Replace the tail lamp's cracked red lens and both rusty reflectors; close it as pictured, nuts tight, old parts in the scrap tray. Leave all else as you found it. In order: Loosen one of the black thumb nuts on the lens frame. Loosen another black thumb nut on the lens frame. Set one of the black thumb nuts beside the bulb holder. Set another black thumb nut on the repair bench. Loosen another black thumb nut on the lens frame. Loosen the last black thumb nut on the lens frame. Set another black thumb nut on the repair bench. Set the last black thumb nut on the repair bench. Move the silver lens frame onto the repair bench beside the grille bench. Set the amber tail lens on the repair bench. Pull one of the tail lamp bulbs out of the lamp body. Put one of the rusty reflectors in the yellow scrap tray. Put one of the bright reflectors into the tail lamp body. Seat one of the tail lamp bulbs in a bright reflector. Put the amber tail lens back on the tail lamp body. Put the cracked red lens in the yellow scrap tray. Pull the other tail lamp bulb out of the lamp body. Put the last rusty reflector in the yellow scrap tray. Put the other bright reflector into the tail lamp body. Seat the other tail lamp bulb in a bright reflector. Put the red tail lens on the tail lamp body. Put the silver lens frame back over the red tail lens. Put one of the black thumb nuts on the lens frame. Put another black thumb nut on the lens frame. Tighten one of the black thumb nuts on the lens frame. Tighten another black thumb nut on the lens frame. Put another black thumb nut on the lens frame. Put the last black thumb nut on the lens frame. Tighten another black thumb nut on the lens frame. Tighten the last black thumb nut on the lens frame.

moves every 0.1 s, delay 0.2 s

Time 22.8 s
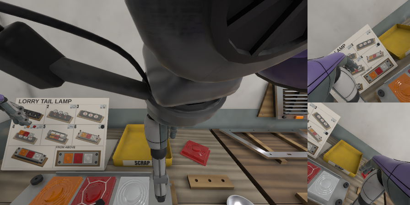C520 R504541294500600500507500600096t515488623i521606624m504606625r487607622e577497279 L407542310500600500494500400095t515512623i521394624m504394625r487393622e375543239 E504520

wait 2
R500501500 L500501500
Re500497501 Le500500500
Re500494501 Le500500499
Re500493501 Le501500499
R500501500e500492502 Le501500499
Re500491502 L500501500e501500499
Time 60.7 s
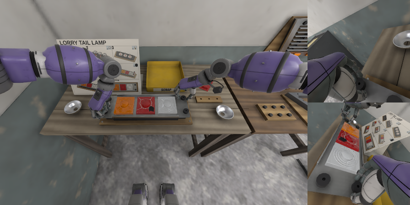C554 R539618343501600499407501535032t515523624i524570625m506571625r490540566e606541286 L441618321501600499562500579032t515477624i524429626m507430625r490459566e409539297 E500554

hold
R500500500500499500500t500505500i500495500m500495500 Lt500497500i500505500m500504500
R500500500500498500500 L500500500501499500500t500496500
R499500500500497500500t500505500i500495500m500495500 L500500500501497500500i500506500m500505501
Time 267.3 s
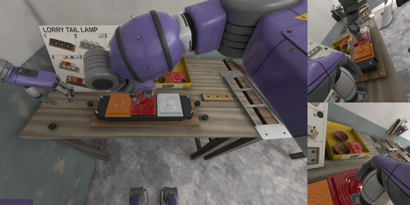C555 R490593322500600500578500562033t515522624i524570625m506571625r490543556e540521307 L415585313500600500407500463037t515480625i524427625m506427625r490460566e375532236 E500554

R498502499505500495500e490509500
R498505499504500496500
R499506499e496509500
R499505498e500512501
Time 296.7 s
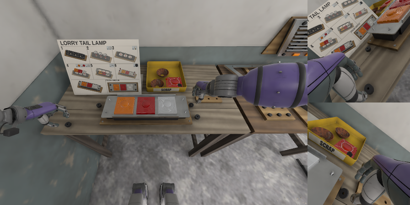C555 R558621344500600500502500600036t515521624i524573625m506572625r490540566e611536281 L390622311500600500464500407036t515479625i524428625m506427625r490460566e375537226 E500554

hold
R492504505
R486508508
R487512508
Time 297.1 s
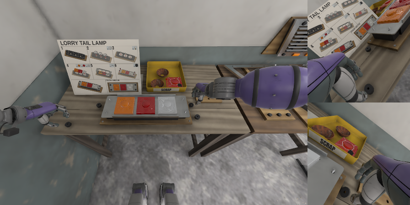C555 R558623344500600500502500600036t515521624i524573625m506572625r490540566e611537281 L390622312500600500464500407036t515479625i524428625m506427625r490460566e375537226 E500554

R492514505
R498513503
R502510502
R504506503
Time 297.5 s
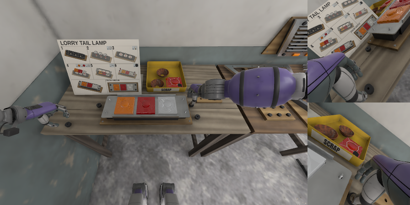C555 R553628347500600500502500600036t515521624i524573625m506572625r490540566e607540286 L390622312500600500464500407036t515479625i524428625m506427625r490460566e375537226 E500554

R504502504
R505500504
R505499503
R504500503
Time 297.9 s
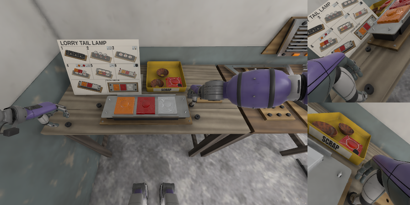C555 R554630348500600500502500600036t515521624i524573625m506572625r490540566e606541287 L390622312500600500464500407036t515479625i524428625m506427625r490460566e375537226 E500554

R504499504
R504496504
R504492502
R502489496
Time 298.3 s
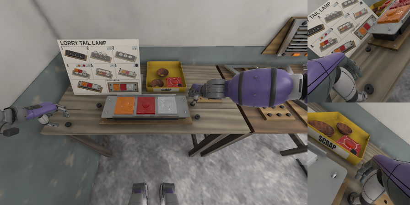C555 R556630350500600500502500600036t515521624i524573625m506572625r490540566e606541286 L390622312500600500464500407036t515479625i524428625m506427625r490460566e375537226 E500554

R500487490
R500487485
R500489484
R500493490
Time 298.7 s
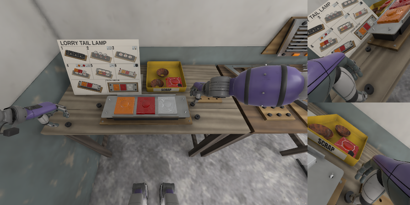C555 R557626348500600500502500600036t515521624i524573625m506572625r490540566e609539284 L390622312500600500464500407036t515479625i524428625m506427625r490460566e375537226 E500554

hold
hold
L500500500
R500502500 L500501500
